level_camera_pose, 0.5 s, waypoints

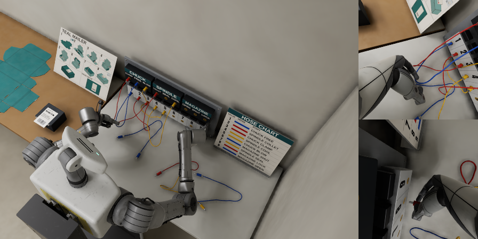R 179 1644 980, -42 44 79, 36 88 -30, 1, tips 17 38 123, 19 60 124, 7 49 67, -11 47 60. L -215 1585 979, 84 55 4, 48 -70 -52, 12, tips 16 -31 122, 18 -71 123, 7 -47 80, -11 -44 71. Base. Camera 1715, 7 84 54, 100 -8 0
R545911495458544579536588470001t500500500i500500500m500500500r500500500 L446896495584555504548430448012t500500500i500500500m500500500r500500500 B500500500

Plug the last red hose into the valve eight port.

R545911496463542583538588472000t496515494i503485492r500500499 Li499500500
